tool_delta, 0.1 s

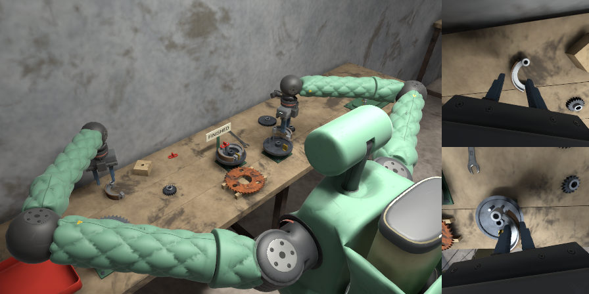R 284 843 1281, -1 100 0, 61 1 80, 19. L -433 886 990, 0 100 0, 93 0 36, 44. Camera 1777, 0 59 80, 100 0 0

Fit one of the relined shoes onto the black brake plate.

R499502506500500500481 L500500500
